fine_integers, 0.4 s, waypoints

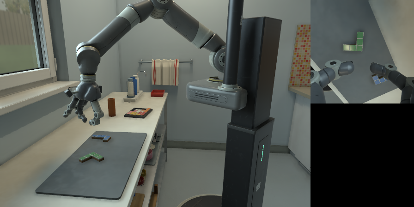R 351 566 168, 5 7 -100, 99 13 6, 29, tips 0 -27 158, 30 122 160, 0 25 161, -30 124 157. Camera -468 965 479, 69 -67 -26, -70 -72 -1
35110,56560,16762,-20559,-23559,-1333,2860,0,-2721,15808,3034,12182,15959,0,2469,16056,-3034,12434,15702

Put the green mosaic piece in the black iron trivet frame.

34558,58283,5452,-20832,-23686,-227,2868,0,-2736,15800,3034,12600,15545,0,2478,16047,-3034,12375,15746
